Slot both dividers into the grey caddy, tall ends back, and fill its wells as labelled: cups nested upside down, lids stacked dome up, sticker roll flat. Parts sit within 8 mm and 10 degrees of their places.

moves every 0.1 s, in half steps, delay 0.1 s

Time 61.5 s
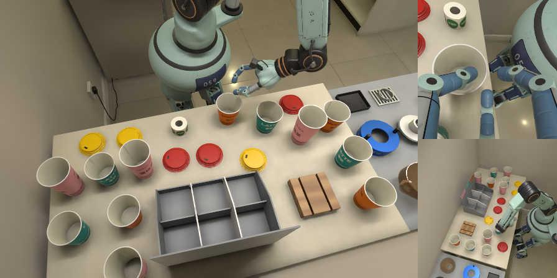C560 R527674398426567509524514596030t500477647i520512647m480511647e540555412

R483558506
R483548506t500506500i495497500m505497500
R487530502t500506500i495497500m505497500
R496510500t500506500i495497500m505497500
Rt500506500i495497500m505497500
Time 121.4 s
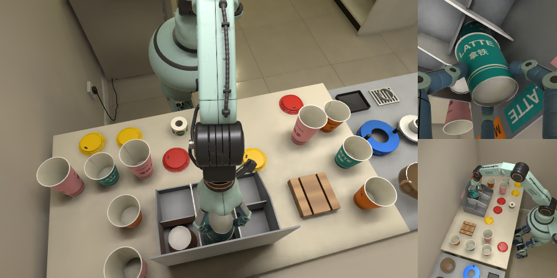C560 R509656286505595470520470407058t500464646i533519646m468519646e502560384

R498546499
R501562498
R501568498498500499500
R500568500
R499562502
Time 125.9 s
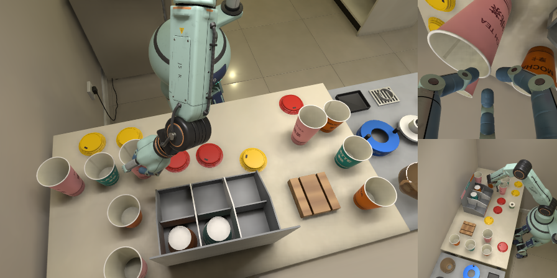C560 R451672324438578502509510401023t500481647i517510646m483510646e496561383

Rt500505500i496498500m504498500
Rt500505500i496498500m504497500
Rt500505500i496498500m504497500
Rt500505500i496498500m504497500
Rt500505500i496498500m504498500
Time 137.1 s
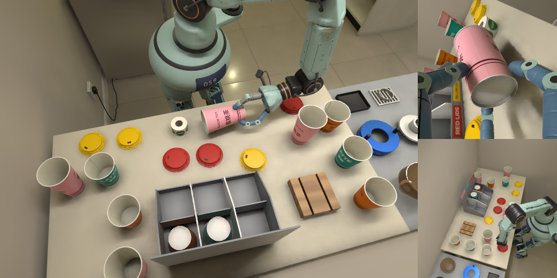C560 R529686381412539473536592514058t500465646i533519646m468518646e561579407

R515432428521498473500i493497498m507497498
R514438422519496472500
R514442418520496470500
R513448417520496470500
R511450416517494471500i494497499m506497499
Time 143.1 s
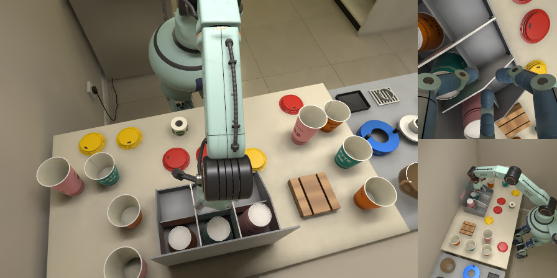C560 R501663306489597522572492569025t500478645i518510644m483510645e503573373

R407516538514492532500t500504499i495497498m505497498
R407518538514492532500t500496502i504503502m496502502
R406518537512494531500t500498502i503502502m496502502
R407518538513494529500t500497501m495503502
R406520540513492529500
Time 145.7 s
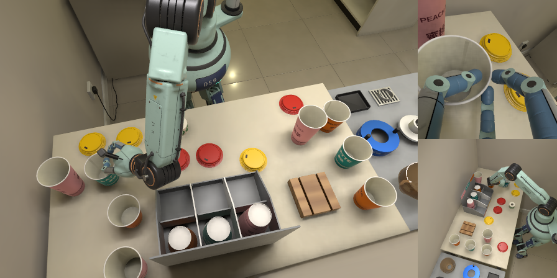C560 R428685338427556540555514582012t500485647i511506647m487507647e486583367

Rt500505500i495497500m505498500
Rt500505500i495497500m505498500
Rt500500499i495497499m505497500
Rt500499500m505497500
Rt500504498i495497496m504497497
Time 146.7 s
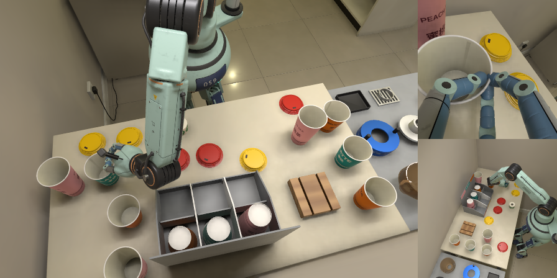C560 R428685338427556540555514582000t500491646i505503647m493504646e486581367

R497470510488488497500
R494484515482480494500
R490494520478476489500
R488500521476476486500
R488502521476476486500
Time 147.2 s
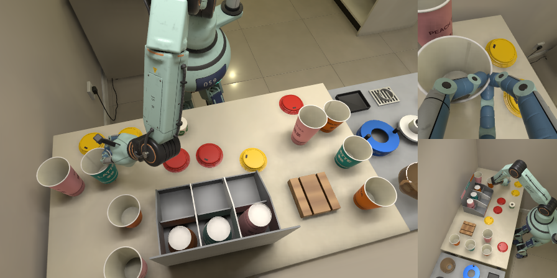C560 R426680340426565519543524587000t500491646i505503647m493504646e486566378

R486502520477476484500
R487504518479476480500
R485504517478476478500
R487504513482478475500
R488504512484480472500
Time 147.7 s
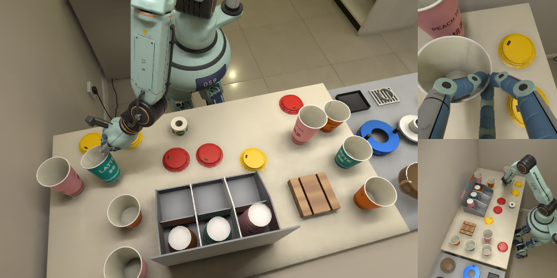C560 R422681344437577488528536589000t500491647i505503647m493504646e480555389

R489504507486484468500
R491506504490486466500
R490506501491488464500
R491508499491490464500
R493510500491490464500
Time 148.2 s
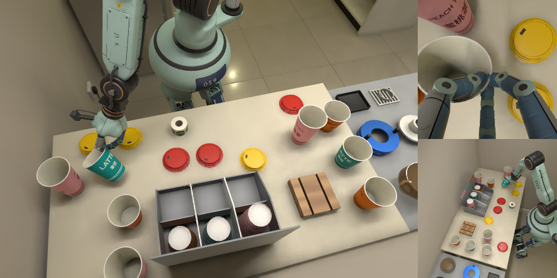C560 R420683345465590472527538589000t500491647i505503647m493504646e471552396

R492512502493488465500
R490512501494488464500
R488514500495488465500
R486512501500486465500
R485508502506484466500
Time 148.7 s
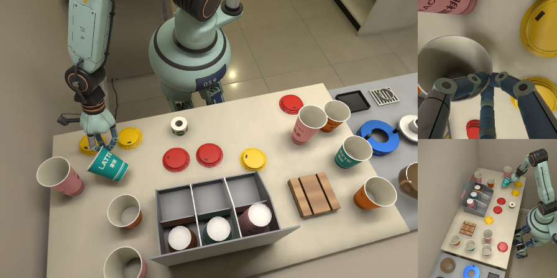C560 R419687345499594465529534590000t500491647i505503647m493504646e457557397

R483506501511484467500
R482506499514486469500
R482504499517486471500
R482504499518486474500
R484512500518488478500
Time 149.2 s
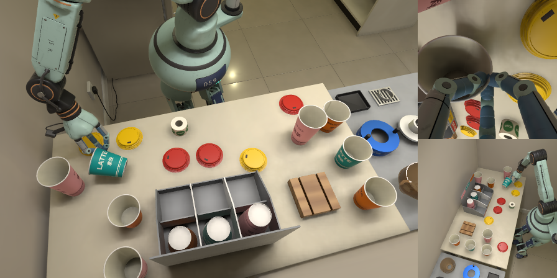C560 R415688346531593479523514596000t500491647i505503647m493504646e444568394

R488522500515490483500
R496532500509494489500
R498536499504498493500t500507496i490494494m509495494
R501524498501498498500t500503499i497498498m503498498
Rt500499500i501501500m499501500
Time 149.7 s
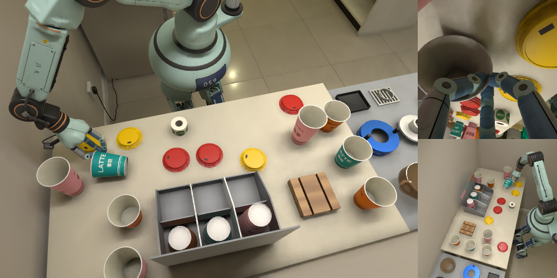C560 R413695347543590491518502598000t500491647i505503647m493504646e438579389

R500500500t500497500i503501500m497501500
Rt500495500i504502500m496502500
Rt500487500i512506500m490505500
Rt500490500i511506500
Rt500495500
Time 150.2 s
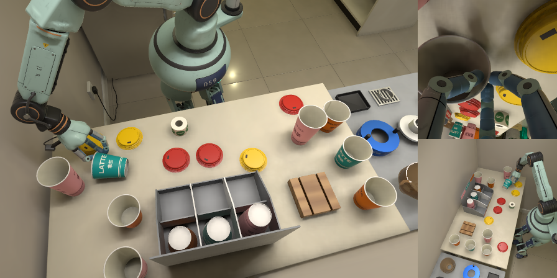C560 R413695347542590490517503599016t500481647i512508647m486508646e438578389

Rm497502500
hold
hold
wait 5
R478490501
R460482501498500503500t500495500i505502500m495503500
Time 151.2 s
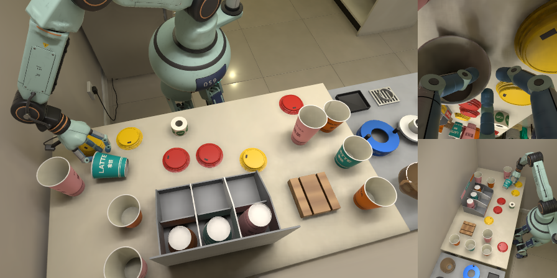C560 R410694347542590490517503598026t500479647i518511647m482510647e437579390

R465478505494498510500t500483500i515508500m485509500
R480478509489496519500t500474500i523513500m477514500
R493474512484496527500t500478500
R499472513482496531500t500488499
R504470512482494534500
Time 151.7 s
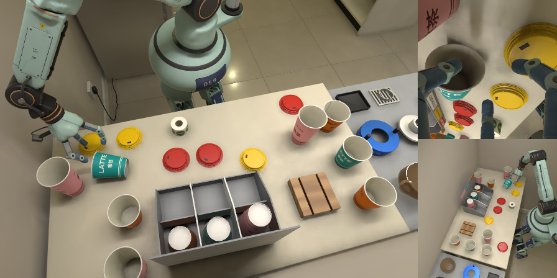C560 R406688349525595480512517598078t500452647i540523647m460524647e442568395

R508472510484492535500m498501500
R514474508487492534500i501501500
R519476504488492535500
R525480501492492537500
R530484497496490537500
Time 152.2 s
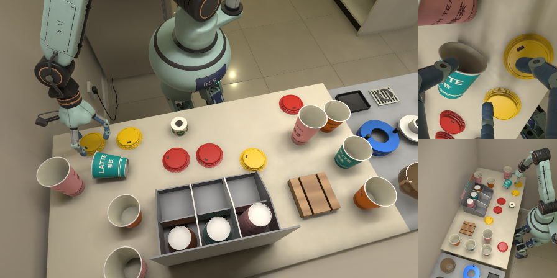C560 R409681350495595470497530595081t500451646i542524647m458525647e457554401

R532488493501490538500
R533492492504490537500
R534498490505488535500
R535504488505488535500
R536506487506490536500
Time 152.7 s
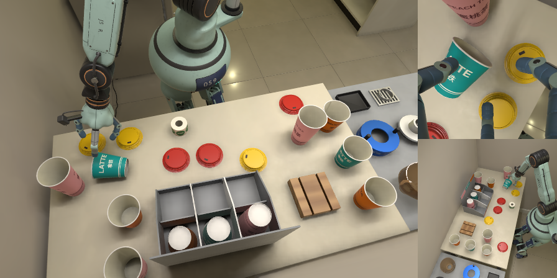C560 R417679347466589470478523595081t500451646i542524647m458525647e471550399

R536508487506490536500
R538510488509490536500
R540512484509492536500
R541510482511494537500
R541510482513496536500
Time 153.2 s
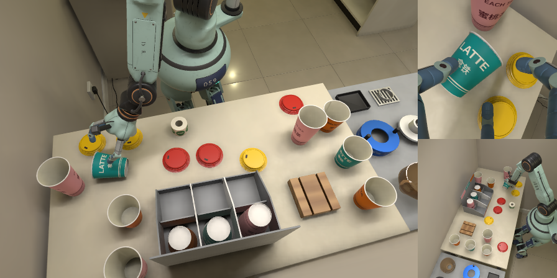C560 R427682343440576473465505594081t500451646i542524647m458525647e482554390

R541510482515498537500
R541512482516500535500
R539514481517502534500
R536516479519504535500
R530520481520506533500
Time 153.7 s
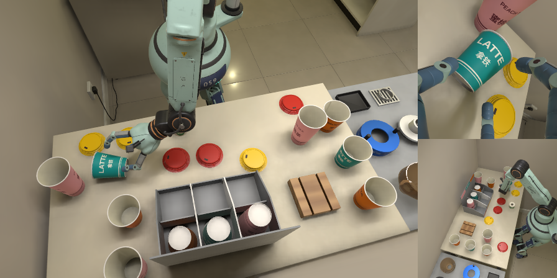C560 R437684339418556485469479593081t500451646i542524647m458525647e496567377

R526524483521506531500
R521526485521506531500
R515526486519506530500
R509522489513506524500
R505518491510504518500
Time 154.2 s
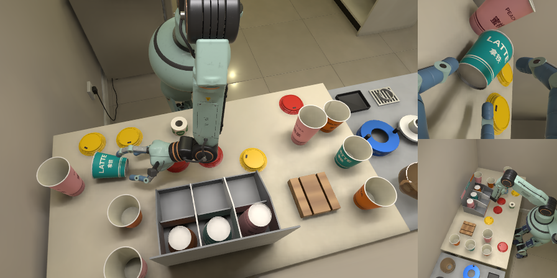C560 R442691335405532499484455588081t500451646i542524647m458525647e504587365

R502510497507502509500
hold
hold
R479516499
R462532498t500505500i496497500m504497500
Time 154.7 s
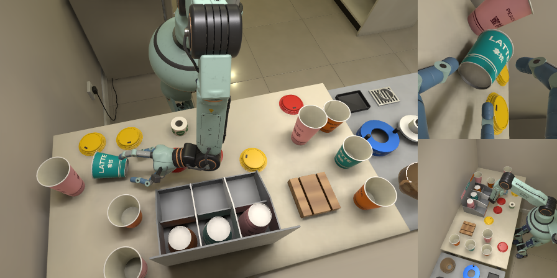C560 R441693335405530500486453587081t500451646i542524647m458525647e503592363

R453530500500502500500
R456518499t500505500i496497500m504497500
R474508501t500505500i495498500m504498500
R490502501t500505500i495498500m504498500
Rt500505500i495498500m505498500
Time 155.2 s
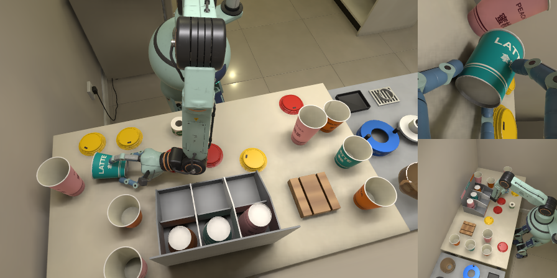C560 R432697335405530501486453587068t500458646i536521647m463521647e498596361

Rt500499500i495497500m500499500
Rt500499500i495497500m499500500
Rt500502499i498499499m502498499
Rt500507499i496497498m508496498
Rt500511498i492495497m513493497
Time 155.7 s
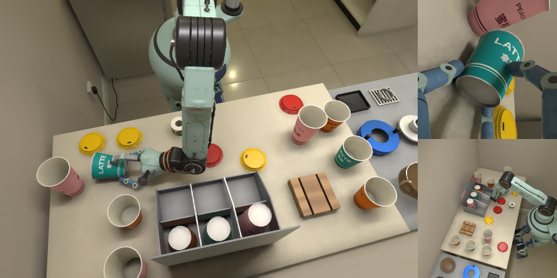C560 R432697335405530501486453587064t500459646i532519646m464521646e498596361

R500496500i491494497
R503476499t500508498i492495498m510493498
R507454497497502498500t500507499i493497499m508493498
R517448491492508490500t500506499i496499500m506493499
R527452486486516485500
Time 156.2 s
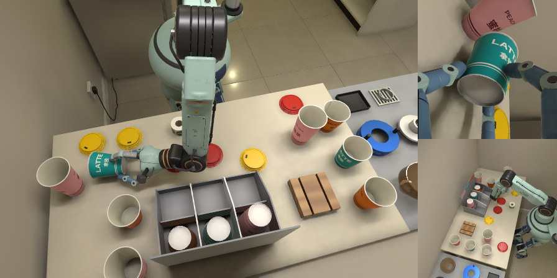C560 R435688334406534504488457590059t500461646i529517646m466521646e498588364

R537456480481520482500i498499500
R546460478480522479500m506493498
R549460476479522476500t500505499
R549460476479522476500
R552460475478522478500
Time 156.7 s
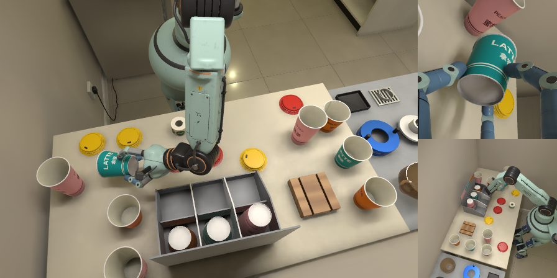C560 R446679328416552512498475597058t500462646i529517646m466520646e501575372

R552460475478522478500m505494499
R552460475479522476500i499499500
R550460474480522474500
R550462474479520476500
R551462472479520476500
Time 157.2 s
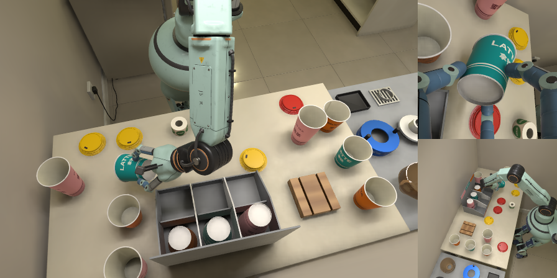C560 R461668321432572514514494599057t500462646i529517646m466519646e502566378

R551462472479520473500
R551464472479520473500
R550466471479520476500
R552466468480520474500
R550468467480520474500
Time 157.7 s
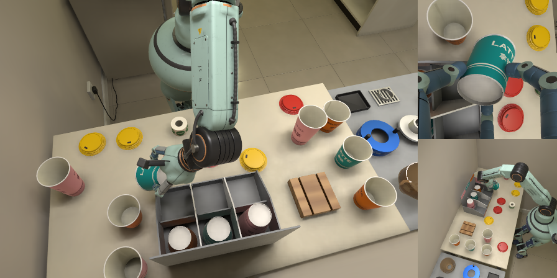C560 R476659313453588509533508594057t500462646i529517646m467519646e502561383

R550470467479520473500
R550472467479520473500
R549472464480520474500
R550476463481520473500
R550482463481520473500
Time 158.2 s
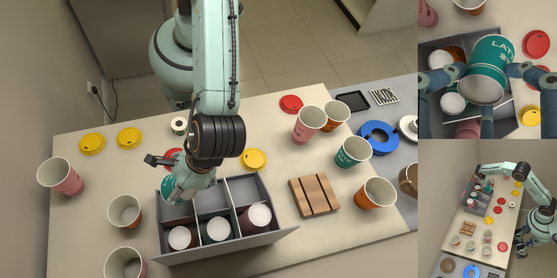C560 R490651303476597498552514584057t500462646i529517646m467518646e502559385

R551486461481520473500
R552492459481520473500
R552500459481520473500
R550506460482520475500
R539508465486516480500
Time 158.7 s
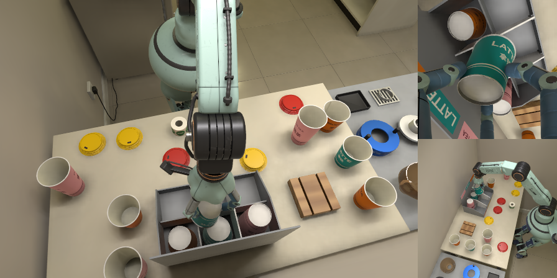C560 R505650291498599484571513570057t500462646i529517646m467518646e502560384

R529508475490510485500
R514506488493506491500
R505502496498502496500
R500500500
hold
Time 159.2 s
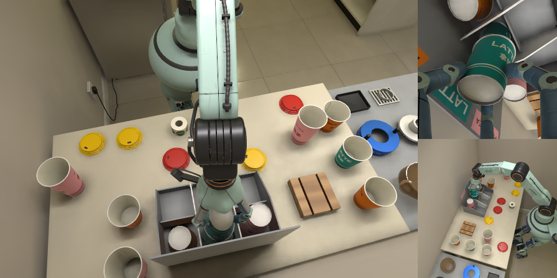C560 R509651288505598479575511565057t500462646i529517646m467518646e502561383

Ri500499500
hold
R501506498498500499500
R500518493494498499500
R499532490494498499500
R499542495
R500552500
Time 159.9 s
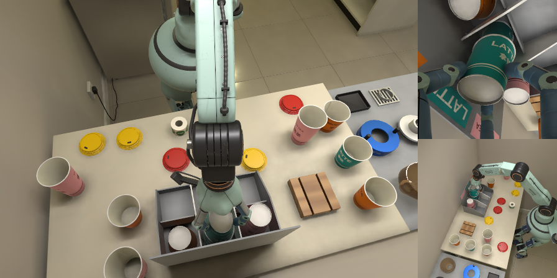C560 R509656286506597476574512566057t500462646i530516646m467518646e502562382

R500562500
R500566500t500507498i497498499m507494498
R500564500
R502554501
R502544501
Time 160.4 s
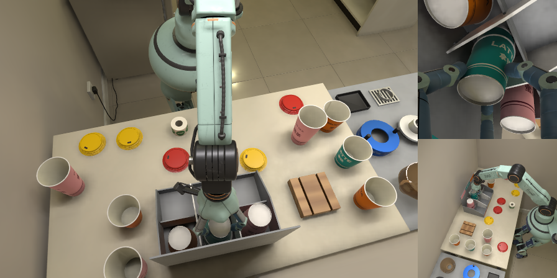C560 R509672286506597476574512566056t500462646i529516646m467519646e502568377

R500530500t500504500i499499500m504497500
R500518500t500501500i500500501m501499500
Rt500499500i502501500m499500500
Rt500497500i503502500m498500500
Ri504502500m497501500
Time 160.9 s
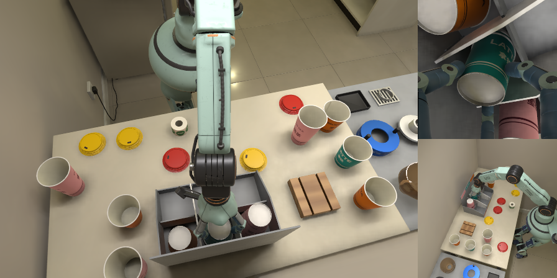C560 R509677286506597476574512566062t500459646i531517646m465521647e502570375

Rt500498500i503502500
Ri505503500m499500500
Ri504503500
Rm500501500
Ri502502500
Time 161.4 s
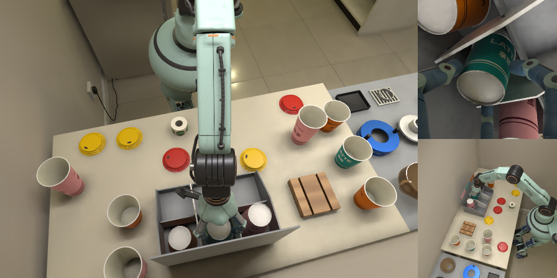C560 R509677286506597476574512566069t500457646i536520646m462521647e502570375

hold
hold
R500478500
R499458502499502502500t500506500i495497500m505497500
R492454505492504505500t500512500i490494500m510493500
R485464510488508509500t500512500i490494500m510493500
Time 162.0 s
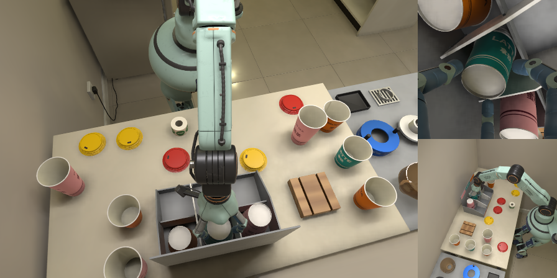C560 R509671286504597475575514565065t500460646i535520646m465521647e503566379

R473478514483514513500t500512500i490494500m511494500
R462490517477518514500t500510500i490495500m510495500
R448498520473518510500t500505498i493496498m508496497
R436502525470516503500t500503500i497498500m504498500
R427510529470516496500t500505499i494497498m506496498
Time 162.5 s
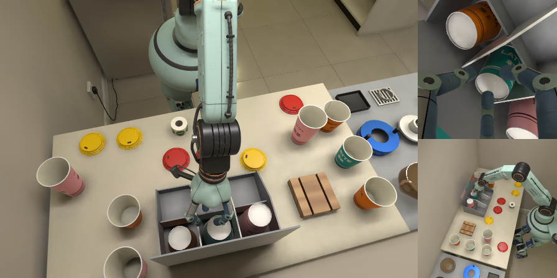C560 R498667290491589456581532549032t500476645i521512646m480512645e501557387

R420516529472516488500t500512496i486492494m514491494
R416522527474514482500t500502499i497498499m503498499
R414522528474514482500t500496502i504502503m495503503
R408522529476510478500
R405518530477506477500m495503502
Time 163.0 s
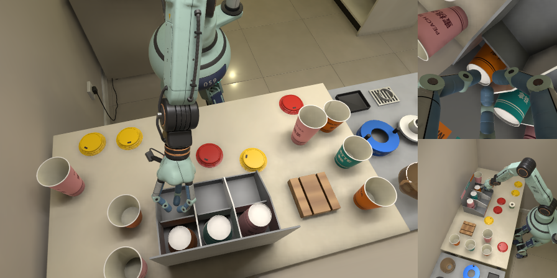C560 R476672298494576436590531529024t500479645i517510645m483510646e490554389

R411514528482502475500
R420508525487498476500
R438504519491496480500
R457502514495496485500
R478500506
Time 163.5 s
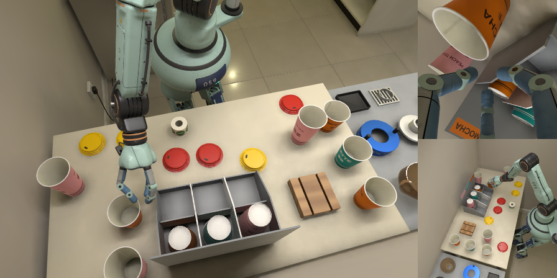C560 R456674304509567426595516526029t500477647i520511647m481511646e474558388

R492500502499498497500
hold
hold
R500522488
R502544478t500505500i495497500m504498500
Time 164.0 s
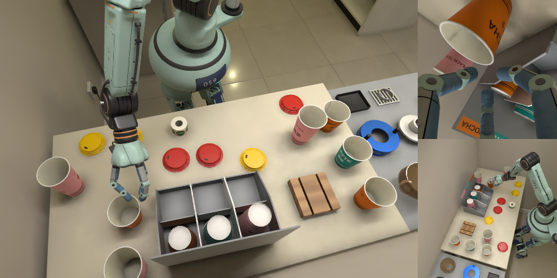C560 R454674305512566426595513527029t500477647i520511647m480511646e472559387

R501550475
R502542480t500505500i495497500m504498500
R502524489t500505500i495497500m504497500
Rt500505500i495497500m504497500
Rt500505500i495497500m504497500
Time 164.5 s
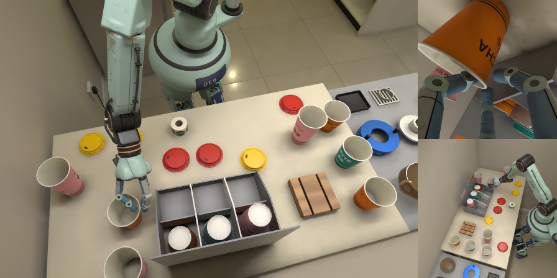C560 R454685300512566426595513528016t500485647i513508647m485508647e471566380

Rt500505500i494497499m505498500
Rt500505500i494497499m505498500
Rt500505500i495497500m505498500
Rt500501500i496497500m505497500
Rt500500499i500500499m505496499
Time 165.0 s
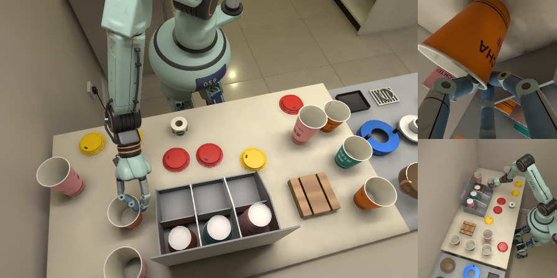C560 R454684300512566426595514527002t500490647i507504648m492506648e471566380

Rt500504498i496497497m503497498
Rt500509496i491495494m507495494
Rt500512495i487492492m511493492
Rt500511495i486492492m512493492
R500496500i487492492
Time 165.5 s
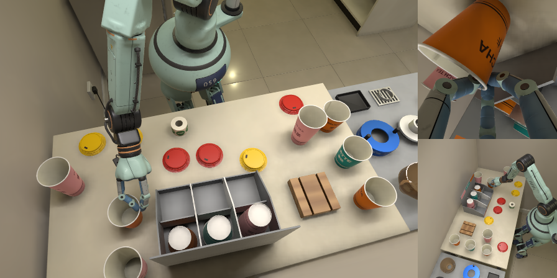C560 R454684300512566426595514527000t500492647i505504646m494504646e471566380

R502478504502504501500
R504462509505508503500
R511464521510514506500
R518476532516520508500
R525484543522524506500
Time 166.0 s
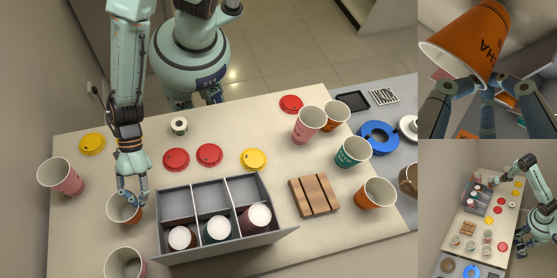C560 R456678303504570429597515521000t500492647i505504647m494504646e478558387

R528486551525526505500
R532486556527526505500
R538486558528526503500
R546490555530524501500
R553494552530522501500
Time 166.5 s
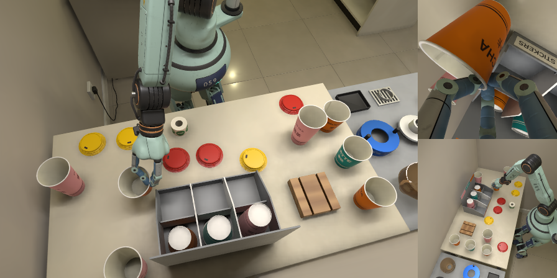C560 R464674318487585448599516501000t500492647i505504647m494504646e490548397

R561498553530524501500
R569500555530526501500
R575504554529526499500
R575506550528524496500
R570508547530524492500
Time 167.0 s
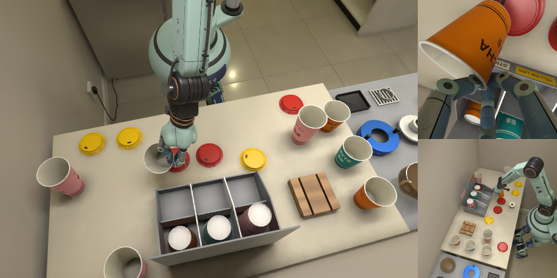C560 R482674333479595476597517482000t500492647i505504647m494504646e500546402

R568508543531524488500
R567512540530522485500
R566512535526522483500
R562516532527522481500
R559518530528520480500
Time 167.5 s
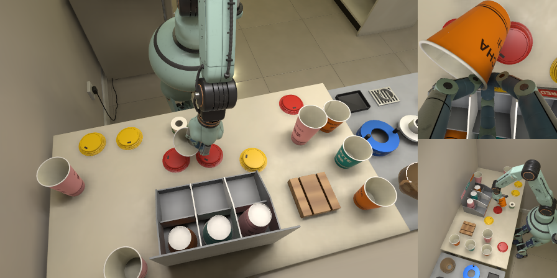C560 R500677345488599504593513466000t500492647i505504647m494504646e504549398

R558520528527520479500i488491492
R556522527527520479500
R555522526527520479500
R554522523525520478500
R550524521525520478500
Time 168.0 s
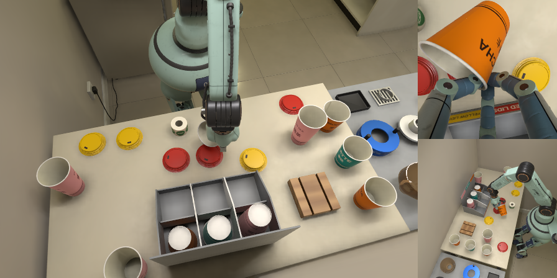C560 R517683354512594531586505450000t500492647i505504647m494504646e506556389

R546526520525520478500
R538530518523518481500
R528536512517514482500
R516540508512510488500
R508542502t500508496i489492493m510494494
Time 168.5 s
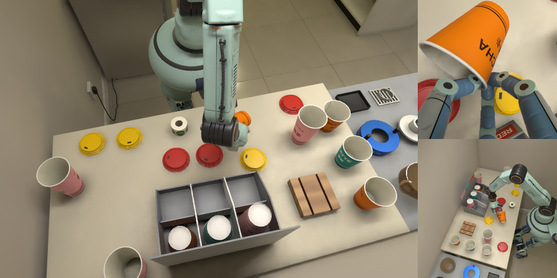C560 R527690358530585543580502440000t500492647i505504647m494504646e506566379

R503528502501502498500t500503498i495497497m504497497
R502510501t500499500i501500500m499500500
Rt500497500i502501500m498501500
R498500499t500496500i504502500m496502500
Rt500488499i511506500m490506500
